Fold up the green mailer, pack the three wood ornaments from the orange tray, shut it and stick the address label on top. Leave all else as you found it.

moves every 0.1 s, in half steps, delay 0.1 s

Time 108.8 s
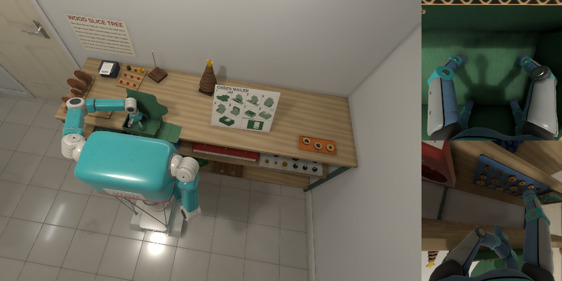C563 R444862409486554583416449519000t500522586i573500623m500513625r427500623e491825304 L391842452500600501415500447110t500562623i562500623m500439623r438500623e322776435

R506452510489490521500
R500438500485484528500
R498432499482480534500
R496430498479478534500 Lt500496501
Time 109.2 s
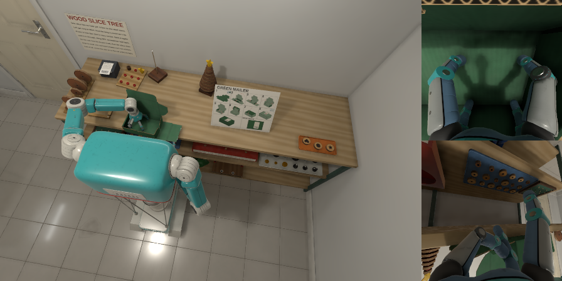C563 R444848408462557573428433516000t500522586i573500623m500513625r428500624e507825313 L391842452500600501415500447110t500562623i562500623m500439623r438500623e322776435

R496430500479476534500r498500499
R493430501479472534500
R492430502479468532500r497500498
R491430504478464529500r497500498 Li494500502
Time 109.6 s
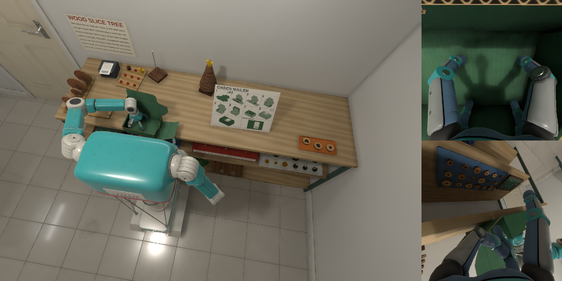C563 R442835407438555555440421513000t500522586i573500623m500513625r427500623e527821330 L391842452500600501415500447110t500562623i562500623m500439623r438500623e322776435

R491430509478462529500r497500498
R486432518476458528500r497500499
R481434528475456521500r498500500
R473440538474456511500r502500502e512448640
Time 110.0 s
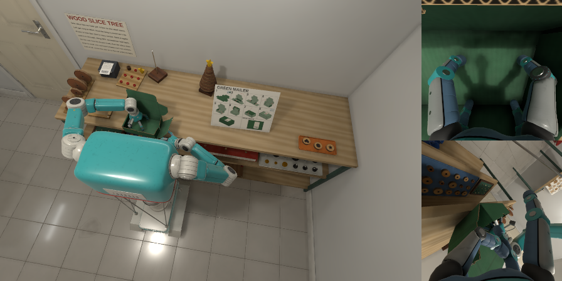C563 R438819409415549518452413510000t500522586i573500623m500513625r425500622e542808356 L391842452500600501415500447110t500562623i562500623m500439623r438500623e322776435

R464446542472460501500r504500503
R458456546476468490500r506500503
R453468545479476480500r505500502
R451482542482486475500r501500500
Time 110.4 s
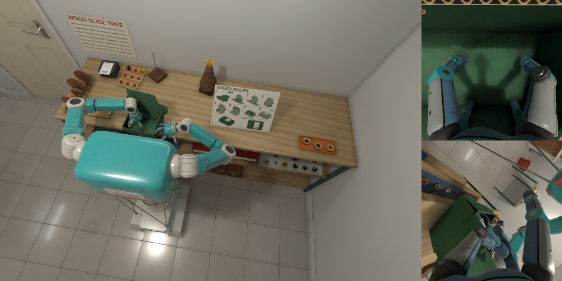C563 R429812418419558491441420513000t500522586i573500623m500513625r431500625e534800385 L391842452500600501415500447110t500562623i562500623m500439623r438500623e322776435

R451494537486492470500r495500497
R450502535488496462500r494500496
R450508535489500456500
R454518532490500454500r492500495
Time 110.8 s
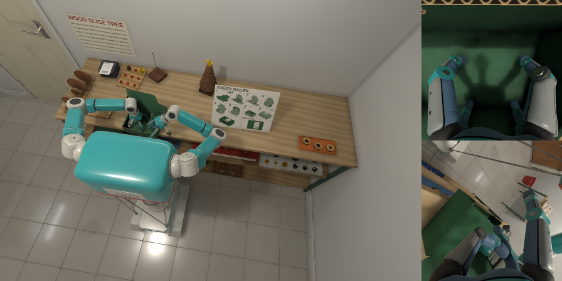C563 R420813424437576484423439517000t500522586i573500623m500513625r429500623e519790405 L391842452500600501415500447110t500562623i562500623m500439623r438500623e322776435

R460528529489500453500r491500496
R468538526488500450500r494500498 Li493500503
R477546522488500450500r502500502
R488550514488500450500r506500504
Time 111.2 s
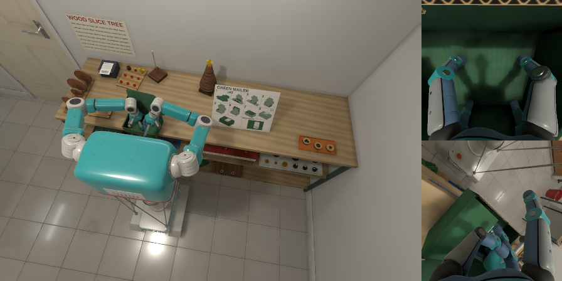C563 R414821428468592477406473521000t500522586i573500623m500513625r423500621e499780417 L391842452500600500415500447110t500562623i562500623m500439623r438500623e322776435

R498550508488500450500r506500504 Lt500496500
R505546503488500450500r507500504
R510538498488500455500r510500504 Lt500496500
R507522499492500473500 Li494500502
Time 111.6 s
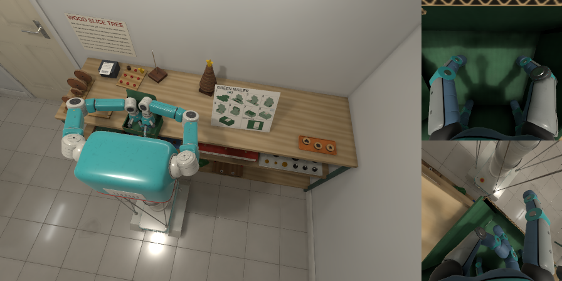C563 R415832429506595469403513521000t500522586i573500623m500513625r429500625e481776419 L391842452500600500415501447109t500560623i562500624m500439623r438500623e322776435

Rr503500501
Rr497500498 Li494500501
Rr494500496 Lt500498501
R502502501497502501500r494500496 Lt500499501r506500502
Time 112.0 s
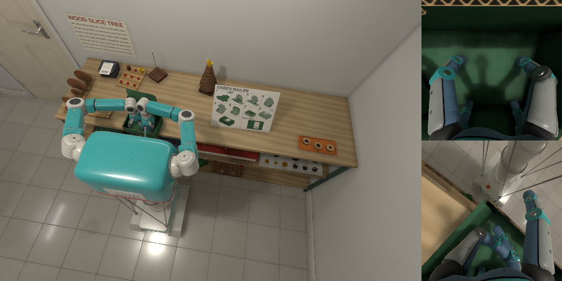C563 R415832429507595468403514521000t500522586i573500623m500513625r429500624e479776419 L391842452500600501415500447108t500560623i562500623m500439623r438500623e322776435

R506510494489502503500r493500496
R510516490483502502500r493500496
R514510491488502498500r496500499 Lt500500501
R521504495493502492500r503500503 L495532497
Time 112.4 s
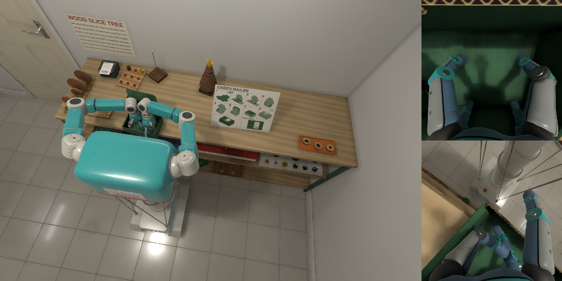C563 R416834427506592461403514520000t500522586i573500623m500513625r421500619e480778419 L391842452499600500415500447108t500560623i562500623m500439623r438500623e323776435

R524500497r506500504
R528498499497506494500r507500504 Lt500501500r506500501
R526496498497508494500 Li493500502m500499500
R523492499498508492500
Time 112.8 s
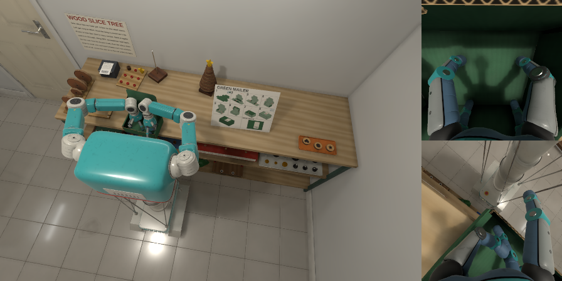C563 R421833426509591460403517519000t500522586i573500623m500513625r422500621e482778419 L391842452499600500415500447108t500560623i562500623m500438623r438500623e323776435

R519488499498506492500 Lt500502500
R514486499
R515490501499506493500
Lt500503500
